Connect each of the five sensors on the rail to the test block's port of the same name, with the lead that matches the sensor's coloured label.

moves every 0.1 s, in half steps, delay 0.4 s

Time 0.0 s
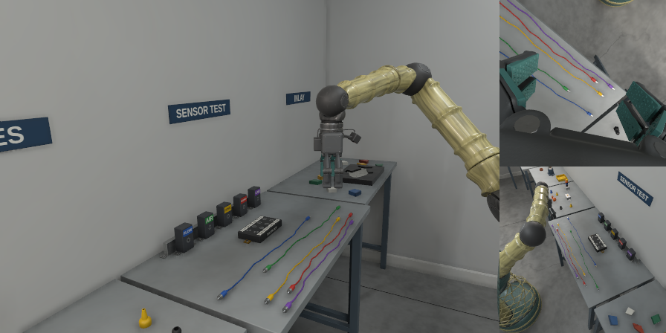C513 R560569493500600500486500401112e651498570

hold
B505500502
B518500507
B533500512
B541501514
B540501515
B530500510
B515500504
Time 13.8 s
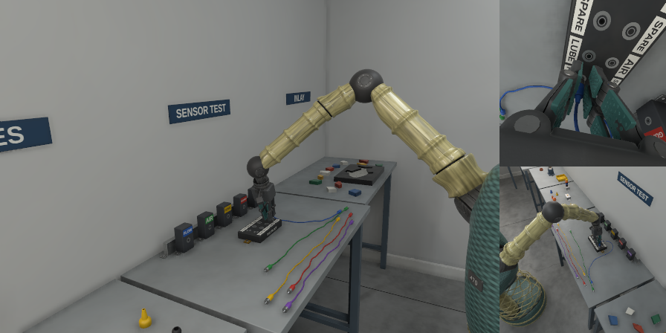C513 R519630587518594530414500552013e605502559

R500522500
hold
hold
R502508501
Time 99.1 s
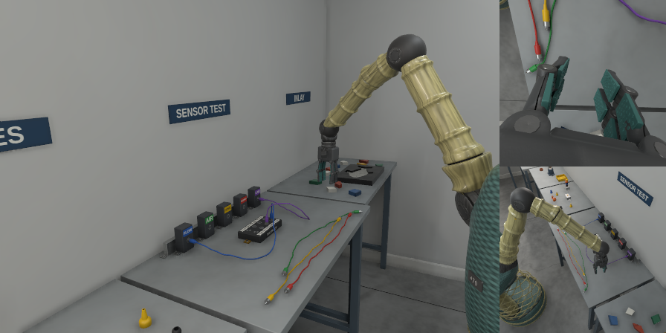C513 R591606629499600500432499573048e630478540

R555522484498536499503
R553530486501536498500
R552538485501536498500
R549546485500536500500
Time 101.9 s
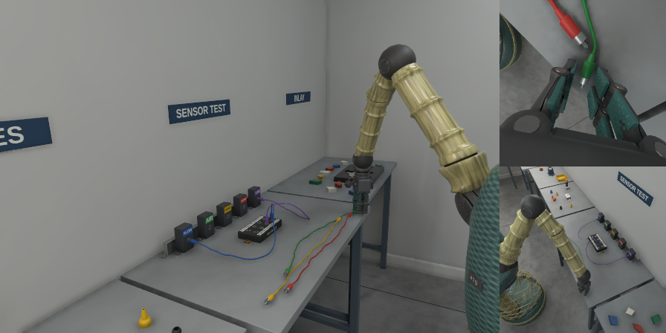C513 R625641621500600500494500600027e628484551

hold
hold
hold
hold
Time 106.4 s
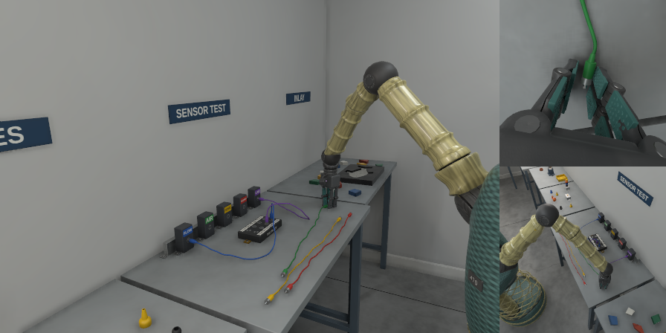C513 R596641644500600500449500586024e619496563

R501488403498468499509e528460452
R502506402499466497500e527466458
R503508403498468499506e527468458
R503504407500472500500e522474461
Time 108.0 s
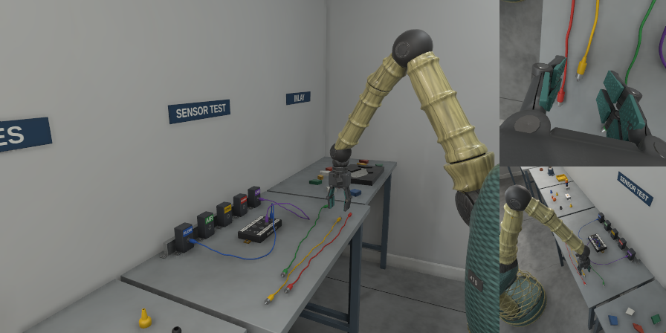C513 R596628601500600500416500555056e632475535

R495546489
R497546493
R498538496
R499528497
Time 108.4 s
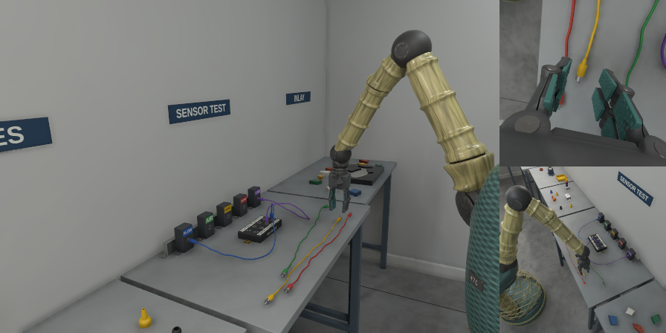C513 R595630600500600500416500554030e632475536

R500516500
R500508500
hold
hold
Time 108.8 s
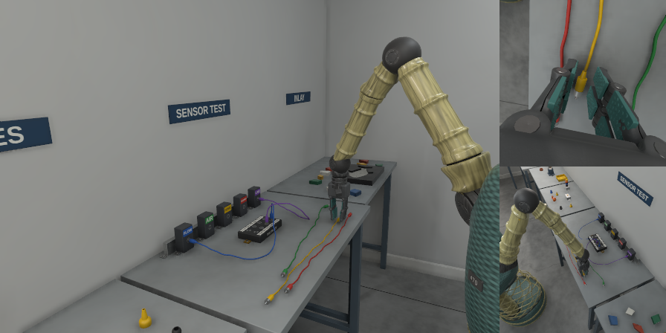C513 R595640599501600500416501555026e627479541

R501498498500500500474
hold
hold
hold
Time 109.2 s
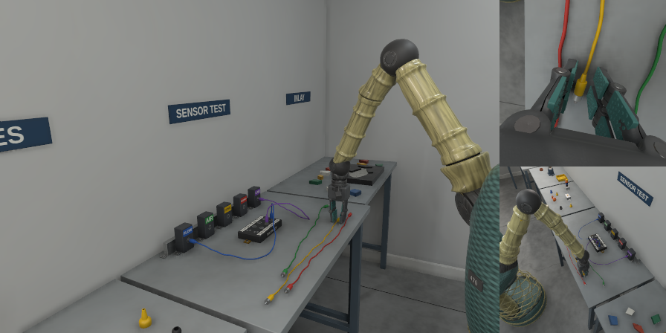C513 R595641599500600500416500555026e626481543

hold
hold
R494468498500498500500
R486440500500496500500
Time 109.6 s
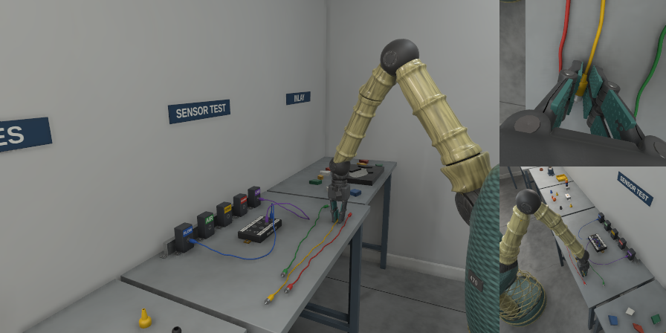C513 R595641599500600500416500555013e626481543

R465440512500492500500
R445462530500488500500e497504505
R448510537500488500500
R467548531500490500500
R487552515
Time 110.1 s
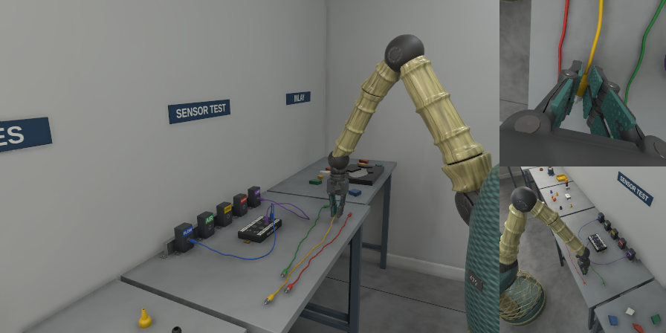C513 R592633599500600500415500553013e628478539

R499538504
R503520499
R501508498500498500511
hold
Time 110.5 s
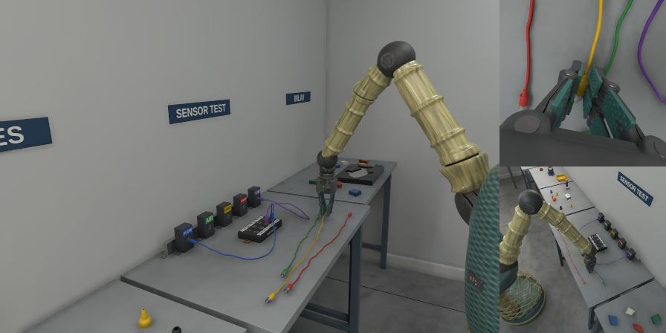C513 R583637606501600499411501546013e624482544

hold
R501500498
hold
hold
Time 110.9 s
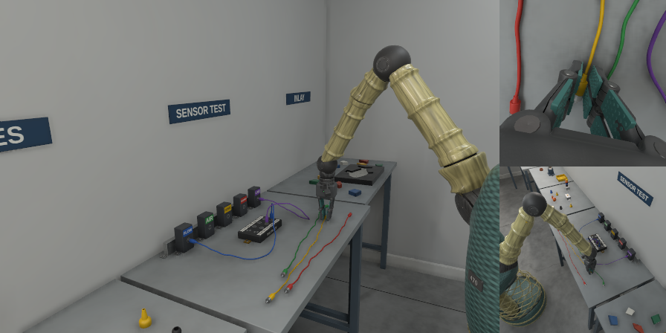C513 R583641607501600500411501545018e622485548

hold
R497466493
R493434488
R491412477
R485406465499502502503
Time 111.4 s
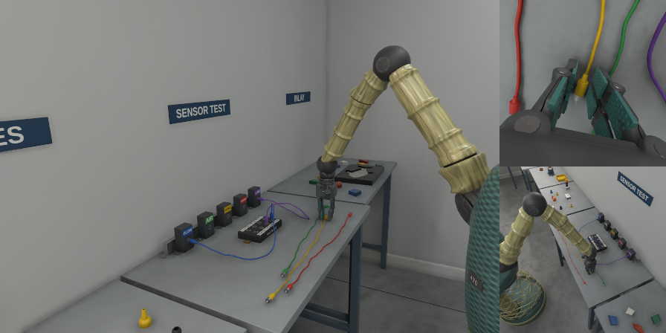C513 R583641607501600500411501545024e622485548

R478414451496502502500
R471424439492500504505e541466448
R466440426487500505500e544474467
R462458414482502509500e536482479
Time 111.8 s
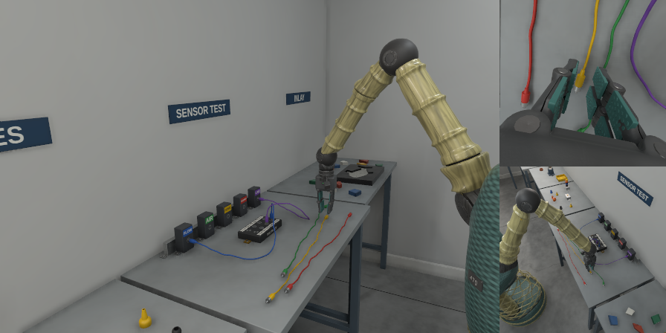C513 R582629604500600500411500545024e626479539

R458478406479502510500e514488473
R456488402476500510505e509492484
R454498401475500512500e519496511
R456502402474502514500e527500528
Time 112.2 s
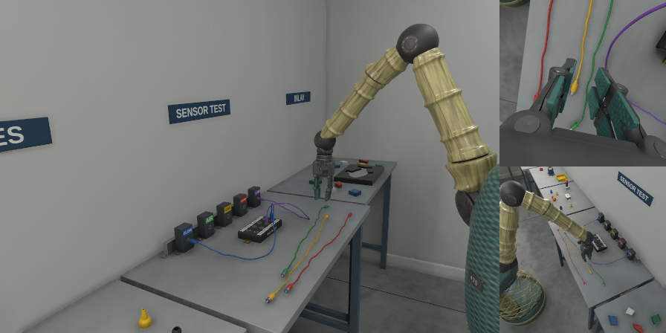C513 R576612591497600495411500546029e634472527

R456504405474502514500e527502538
R456504402474502514505e526506547
R454504401474502514500e523510555
R456502402473502515503e521514561
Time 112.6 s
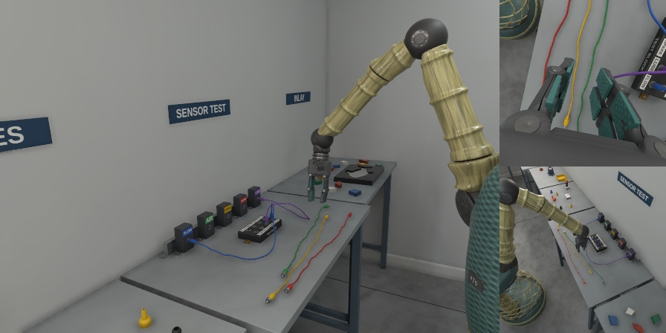C513 R566609570489597479412500547034e637470523

R456502402473502515500e519518568
R456504402473502515500e511526576
R456504402473502515500
R456502402473502515505
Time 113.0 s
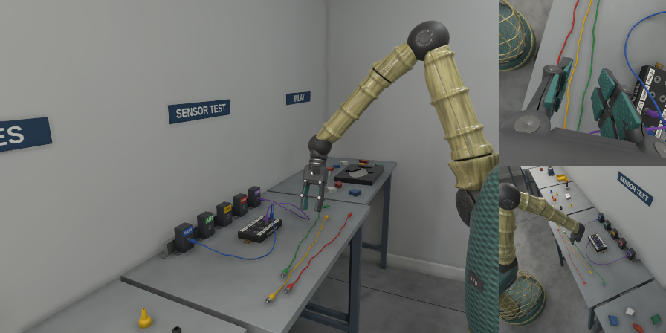C513 R556610549480590462412500548039e642471531

R456502402471502517500
R456502405473502515500
R456504405474504514500
R456506402475504515505
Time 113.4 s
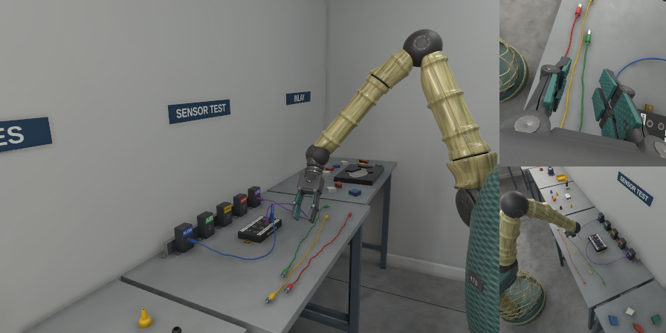C513 R546610528470579446413500549043e644475544

R459508401475502515500
R458512406475502515500
R461518415479502512500e441620590
R464522425482502512500e438606562
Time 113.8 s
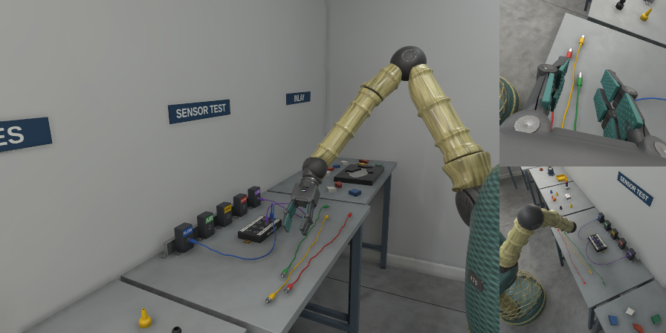C513 R536610507461564433414501551048e640487563

R469526428483502510503e436608551
R473534438484502509500e436612544
R476540450487502508500e439590526
R483540464e447556503
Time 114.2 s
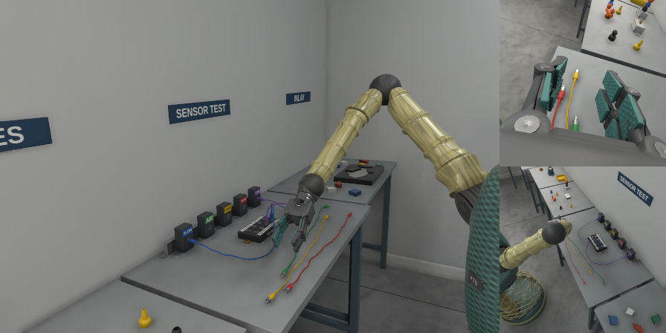C513 R526613486455548425414500552053e629509583

R491532474496500502500e463530494
R496518485
hold
hold
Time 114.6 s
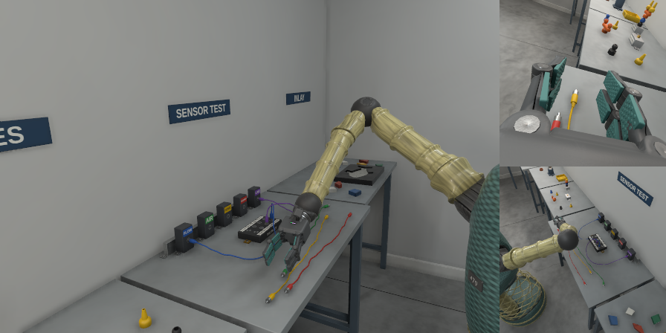C513 R520619472451536421415500553056e615529591

hold
hold
R495518494500502500478
R487538491500502500472
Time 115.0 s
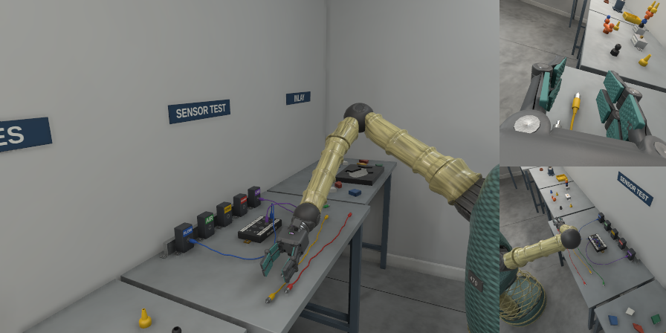C513 R518624469451535420415500553056e609533589

R487548491
R493548493
R498540496
R498528499
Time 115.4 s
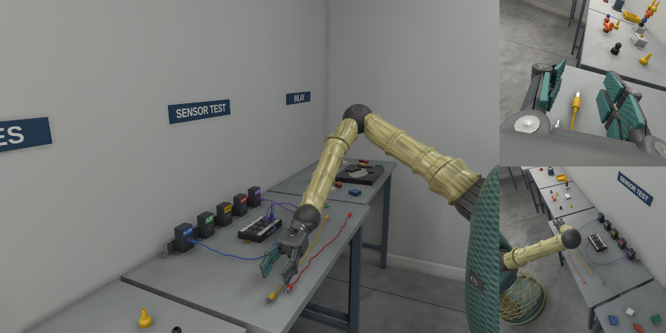C513 R518626468450535421415500553051e608534589

R500516500
R500508500
hold
hold
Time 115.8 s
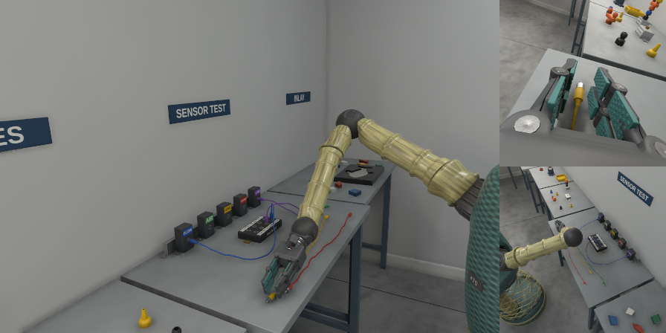C513 R516636467450534421416500554028e601539587

R501500498500500500472
hold
hold
hold
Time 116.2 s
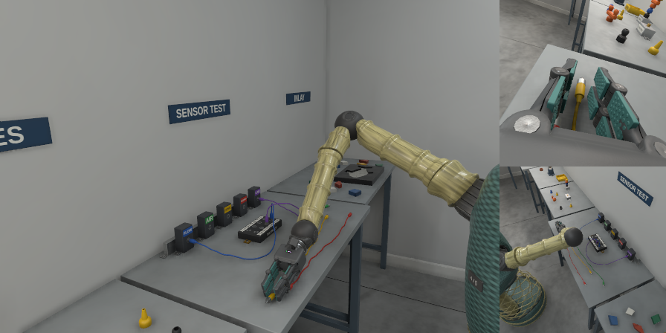C513 R516638467450534421416500554028e600540586

hold
hold
hold
R498468506
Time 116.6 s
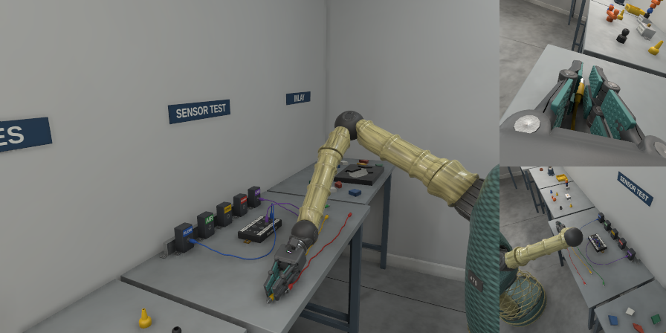C513 R516638467450534421416500554013e600540586

R498436513503500499500
R499424516509500494500
R500424514516500491500e543408473
R497428515520500489500e539370437
R496434517520500489500e536354406
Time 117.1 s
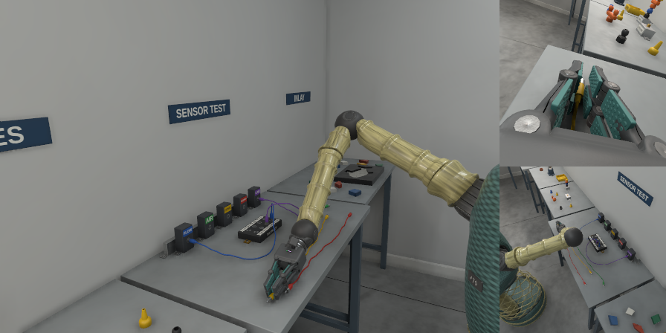C513 R516635468450534421416500554013e601539587

R495436521520500489500e536354384
R495438525521500488500e539362372
R495438535522500486500e545372361
R495438543525500485500e546392362
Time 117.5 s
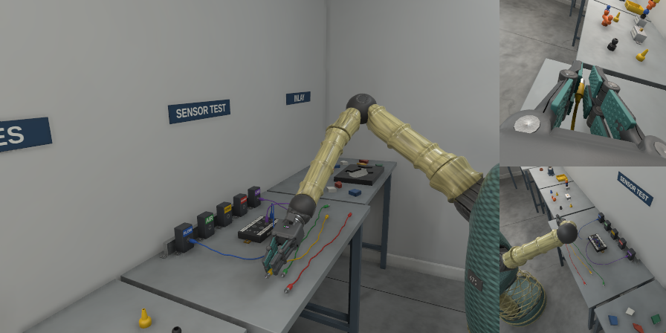C513 R515619472452545424415500553013e611520582

R492442555529500483500e542412371
R491448566530500482500e531428366
R488456577532500481500e517442359
R489466580532500481500
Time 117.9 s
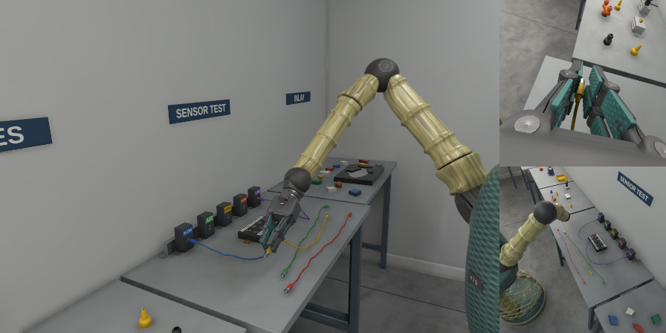C513 R514606478457559432415500553013e620491556

R488476581532500481500
R487488583532498481500
R488494584534498479500
R488496584534500479500
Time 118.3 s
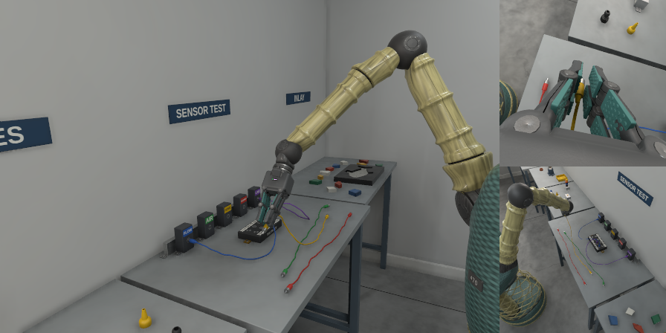C513 R513595492466577446415500553013e627475528

R488496584532500481500
R487500586532500481500
R488506589532500481500
R488514589532500481500
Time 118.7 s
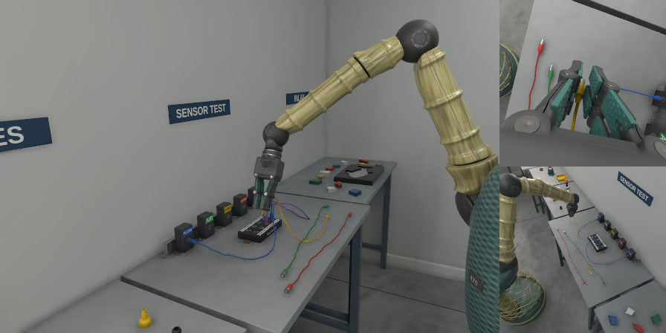C513 R510591511479592466415500552013e621472507

R487526586532498481500
R488542584532498481500e430546481
R488562574532500481500e428552482
R491578566531500483500
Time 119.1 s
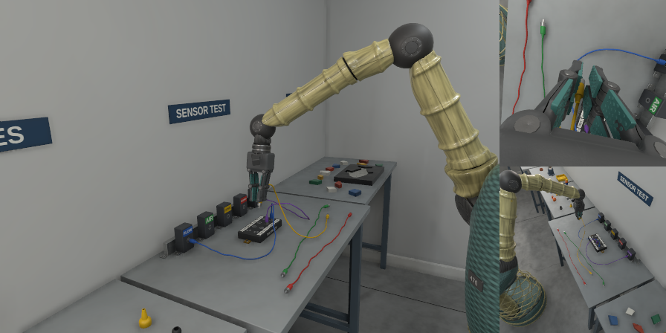C513 R508591530493599489415500552013e611477494

R493584546529498483500
R495584528525498485500
R498572518518500491500
R500558510
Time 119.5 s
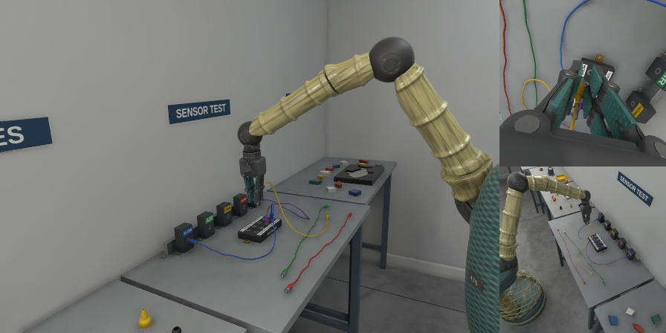C513 R506599549507599512415500552013e596487490

R502536504
R502516501
hold
hold
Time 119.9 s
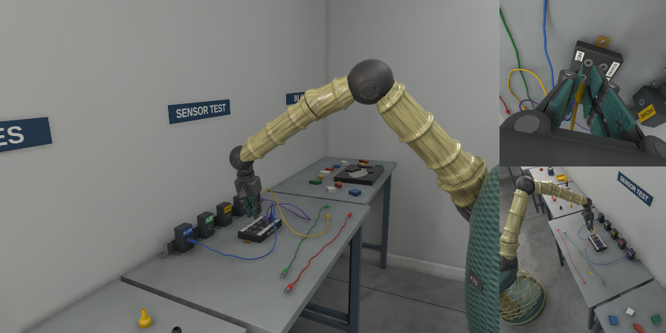C513 R505616557517594528414500552013e581500483

hold
hold
hold
hold
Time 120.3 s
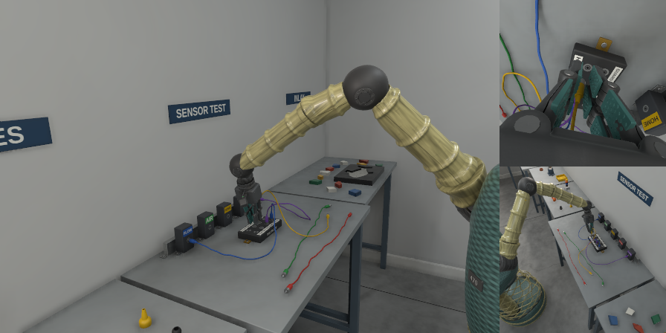C513 R505621557518594529414500552013e579502483

hold
hold
hold
hold
